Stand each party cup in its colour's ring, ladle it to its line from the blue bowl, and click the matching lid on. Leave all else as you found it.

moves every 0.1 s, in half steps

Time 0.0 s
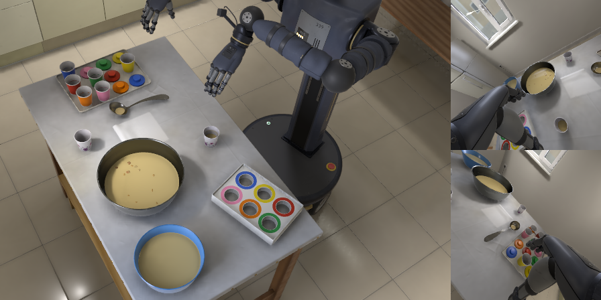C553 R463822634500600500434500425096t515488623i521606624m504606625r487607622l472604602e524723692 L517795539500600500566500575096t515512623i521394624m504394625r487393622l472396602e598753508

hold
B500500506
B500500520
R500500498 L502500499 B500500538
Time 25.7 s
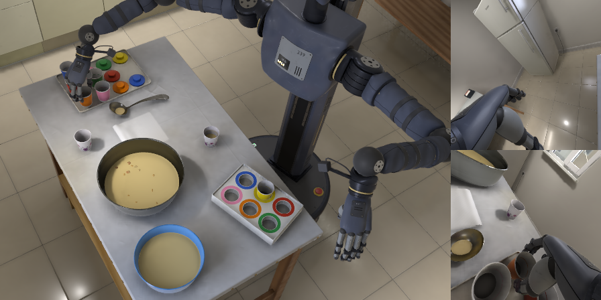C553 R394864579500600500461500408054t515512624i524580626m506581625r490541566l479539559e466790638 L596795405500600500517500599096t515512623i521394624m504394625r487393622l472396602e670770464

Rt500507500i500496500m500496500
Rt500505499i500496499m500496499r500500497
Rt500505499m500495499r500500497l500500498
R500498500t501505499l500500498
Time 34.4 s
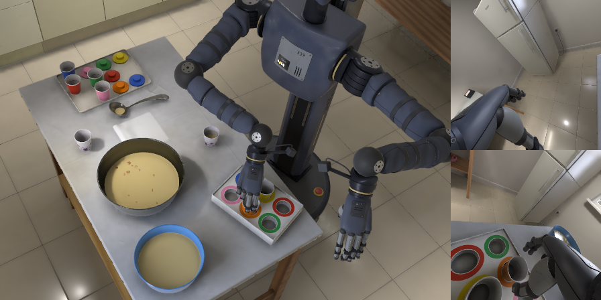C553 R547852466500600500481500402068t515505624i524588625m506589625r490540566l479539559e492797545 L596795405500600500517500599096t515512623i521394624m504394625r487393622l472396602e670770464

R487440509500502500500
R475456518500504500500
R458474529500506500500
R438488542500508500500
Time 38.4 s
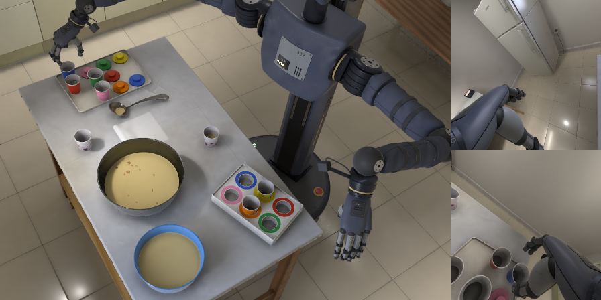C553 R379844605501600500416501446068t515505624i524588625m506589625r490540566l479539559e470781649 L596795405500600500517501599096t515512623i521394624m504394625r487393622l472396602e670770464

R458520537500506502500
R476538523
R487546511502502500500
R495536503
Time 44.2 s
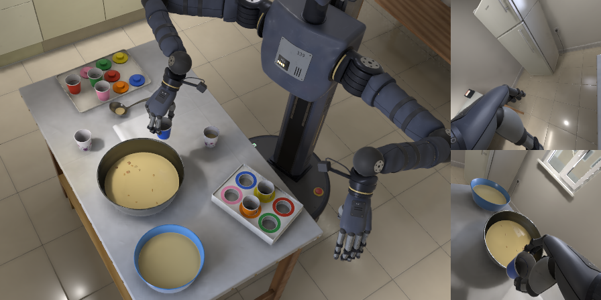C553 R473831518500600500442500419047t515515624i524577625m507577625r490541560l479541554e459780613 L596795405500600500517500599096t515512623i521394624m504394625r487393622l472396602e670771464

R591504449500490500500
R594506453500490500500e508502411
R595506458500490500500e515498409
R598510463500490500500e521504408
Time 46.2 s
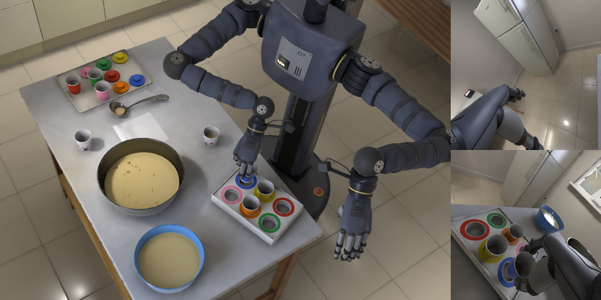C553 R545853494500600500461500408047t515515625i524577625m507577625r490542559l479541554e482796553 L596795405500600500517500599096t515512623i521394624m504394625r487393622l472396602e670770464

R500506502
R500512502
R498522500
R498530500
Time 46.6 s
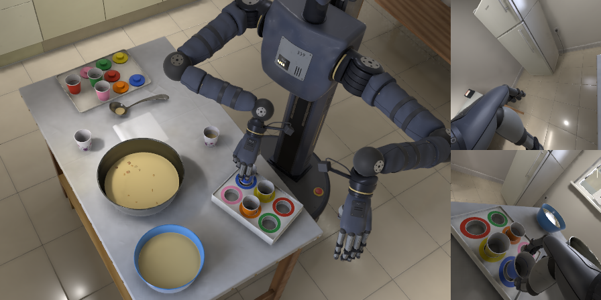C553 R545857494500600500461500408047t515515625i524577625m507577625r490542559l479541554e483797553 L596795405500600500517500599096t515512623i521394624m504394625r487393622l472396602e670770464

R500532502
R500530500
R500524500
R500516500t501504500m500499500e502502499
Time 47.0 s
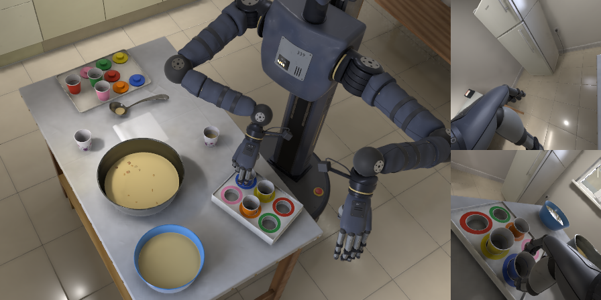C553 R545863494500600500461500408047t515515625i524577625m507577625r490542559l479541554e483801554 L596795405500600500517500599096t515512623i521394624m504394625r487393622l472396602e670770464

R500508502t500501500i500499500
R500502500t500499500i500501500m500501500
Rt500498500i500502500m500502500
Rt500497500i500504500m500504500
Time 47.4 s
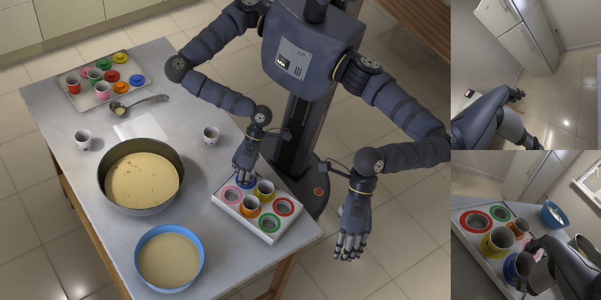C553 R545864494500600500461500408050t515514625i524578625m507579625r490542559l479541554e483801554 L596795405500600500517500599096t515512623i521394624m504394625r487393622l472396602e670770464

Rt500495500i500505500m500505500
Rt500491500i500510500m500509500r500499503l500499502
Rt500493500i500508500r500498503l500499504
Rr500498504
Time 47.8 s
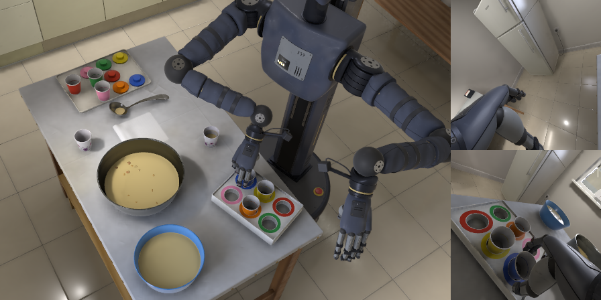C553 R545864494500600500461500408067t514506625i524588625m507587625r490540562l478540556e483801554 L596795405500600500517500599096t515512623i521394624m504394625r487393622l472396602e670770464

Rr500499503l501499504
Rl500500502
Rr500500502
Rr500500502l500500501
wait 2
R500488500
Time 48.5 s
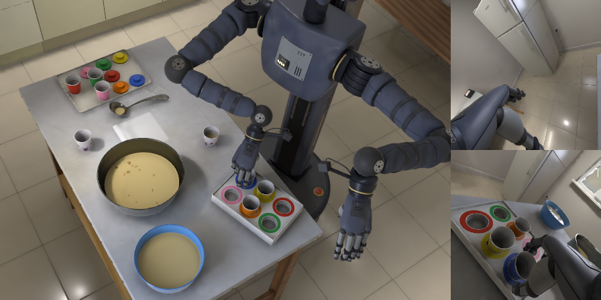C553 R545864494500600500461500408069t514505625i524588625m507588625r490540566l478539560e483801554 L596795405500600500517500599096t515512623i521394624m504394625r487393622l472396602e670770464

R500474502
R495458503
R485448502
R468454506500502500500
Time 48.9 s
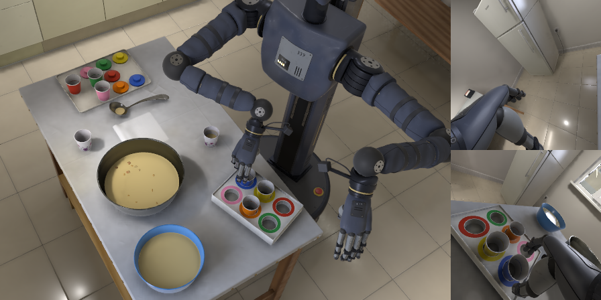C553 R544855494500600500461500408069t514505625i524588625m507588625r490540566l478539560e481797555 L596795405500600500517500599096t515512623i521394624m504394625r487393622l472396602e670770464

R450466512e463470534
R425474518500502500500e451468554
R408478520500504500500e445470571
R400480522e446474583
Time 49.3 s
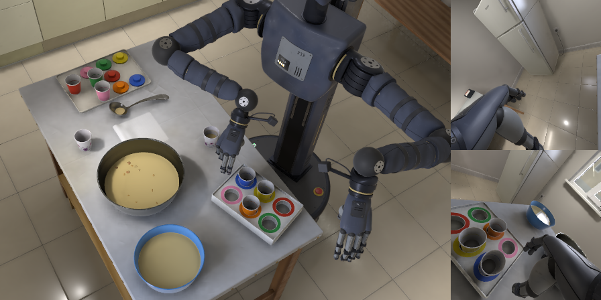C553 R531849498500600500459500409069t515505625i524588625m507588625r490540566l478539560e471790566 L596795404500600500517500599096t515512623i521394624m504394625r487393622l472396602e670771464

R399482524500504500500e451478589
R400484529e459476591
R402486531502504500500
R402490537
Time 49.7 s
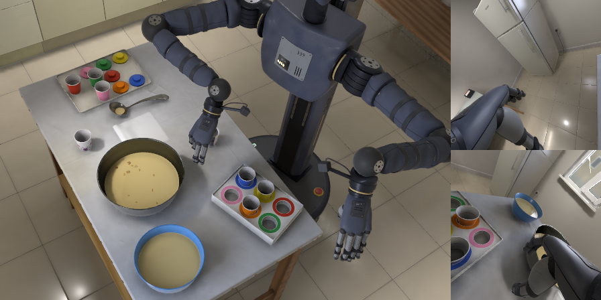C553 R509845504500600500457500410069t515505625i524588625m507588625r490540566l478539560e462785587 L596795405500600500517500599096t515512623i521394624m504394625r487393622l472396602e670771464

R404492544500504500500
R407496551500504500500e484486603
R410500556500504500500e494486598
R413502559500504500500e500488599
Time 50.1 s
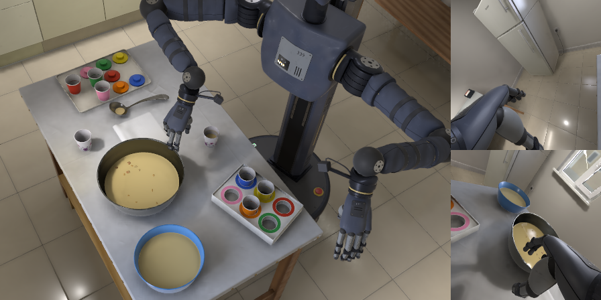C553 R485844516500600500454500411069t515505625i524588625m507588625r490540566l478539560e459783609 L596795405500600500517500599096t515512623i521394624m504394625r487393622l472396602e670770464

R415502561500504500500e507492595
R416504564500504500500e513492590
R418506566500504500500
R419508568500504500500
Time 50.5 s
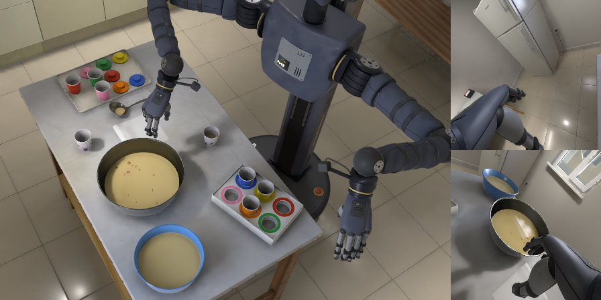C553 R469845529500600500452500413069t515505625i524588625m507588625r490540566l478539560e462781630 L596795405500600500517500599096t515512623i521394624m504394625r487393622l472396602e670771464

R421510569500504500500
R421510569500504500500
R422510571502504500500
R424512574502504500500
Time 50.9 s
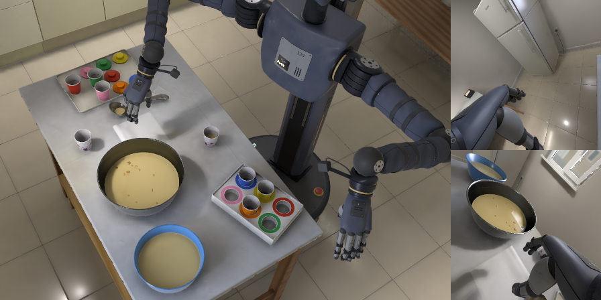C553 R451847545500600500449500414069t515505625i524588625m507588625r490540566l478539560e469781646 L596795405500600500517500599096t515512623i521394624m504394625r487393622l472396602e670771464

R426514572500504500500
R426512572500504502500
R426512574500504502500
R426514574500504500500
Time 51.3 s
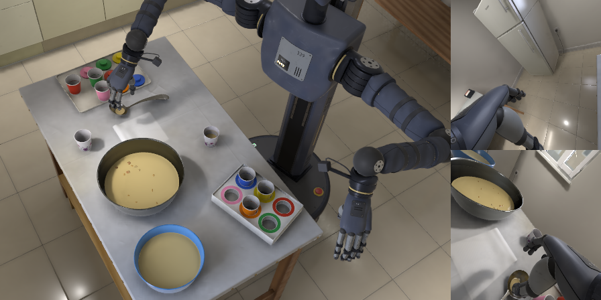C553 R433850564500600500446500416069t515505625i524588625m507588625r490540566l478539560e475780656 L596795405500600500517500599096t515512623i521394624m504394625r487393622l472396602e670771464

R426512574500504500500
R426512572
R429512571500502500500
R440510559500504500500
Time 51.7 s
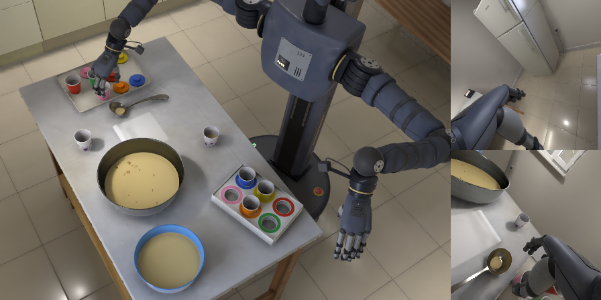C553 R417853580500600500444500417069t515505625i524588625m507588625r490540566l478539560e477780659 L596795405500600500517500599096t515512623i521394624m504394625r487393622l472396602e670771464

R455508547
R472504528
R486502513
R495502505
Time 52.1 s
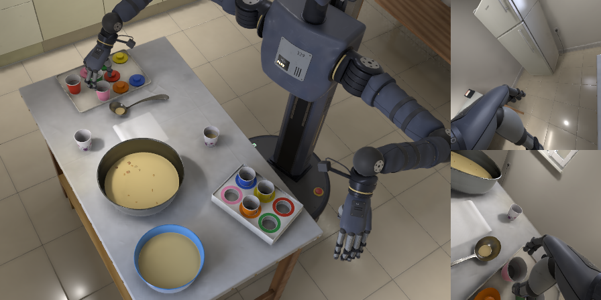C553 R410854587500600500443500418069t515505625i524588625m507588625r490540566l478539560e477780659 L596795405500600500517500599096t515512623i521394624m504394625r487393622l472396602e670771464

hold
hold
hold
R491500502500502500500
R478498505
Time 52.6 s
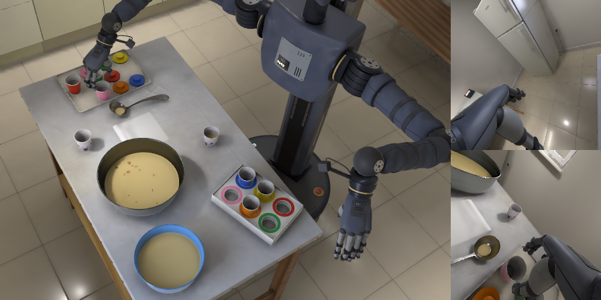C553 R409854588500600500442500418069t515505625i524588625m507588625r490540566l478539560e477780659 L596795405500600500517500599096t515512623i521394624m504394625r487393622l472396602e670771464

R457500508500502500500
R435500513500504500500e474502465
R418500517502506500500e467500452
R411500517502506500500
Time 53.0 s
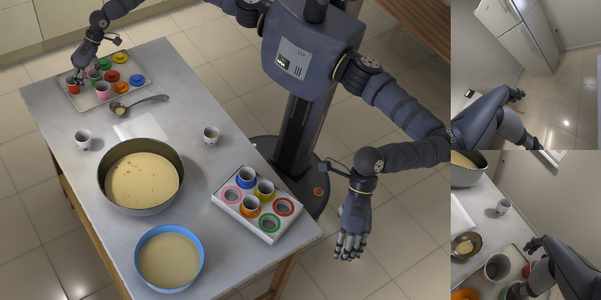C553 R396854591500600500440501420069t515505625i524588625m507588625r490540566l478539560e472781651 L596795405500600499517501599096t515512623i521394624m504394625r487393622l472396602e670770464

R422498516500506500500
R441500514500506502500
R463500509
R480500505
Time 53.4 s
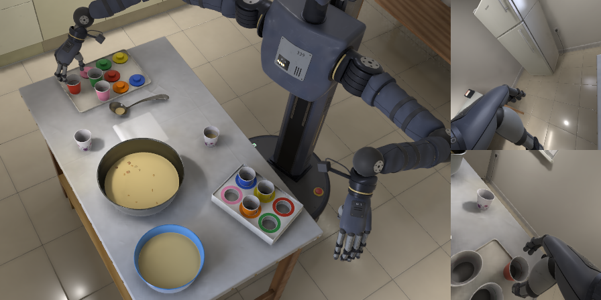C553 R382854594500600500437500422069t515505625i524588625m507588625r490540566l478539560e466783640 L596795405500600500517500599096t515512623i521394624m504394625r487393622l472396602e670771464

hold
hold
hold
hold
R500506500
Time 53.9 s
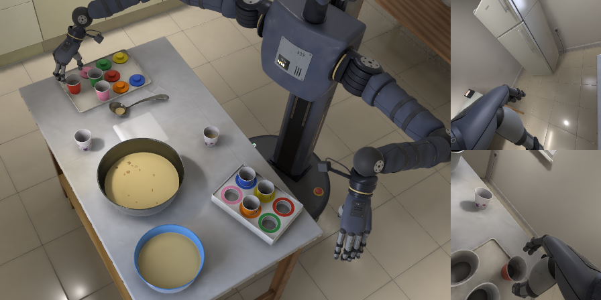C553 R381854594500600500437500422069t515505625i524588625m507588625r490540566l478539560e466784639 L596795405500600500517500599096t515512623i521394624m504394625r487393622l472396602e670770464

R500514500
R500522500
R500528500
R498532500
